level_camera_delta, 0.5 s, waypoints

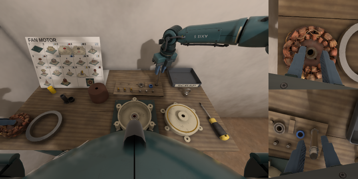R 147 365 462, -5 99 13, 92 0 40, 30. L -572 433 188, 10 91 41, 98 -2 -21, 28. Base. Head 0 49. Camera 491, 0 75 66, 100 0 0

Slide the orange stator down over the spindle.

R500500500500500500470 L500500500 B500500500
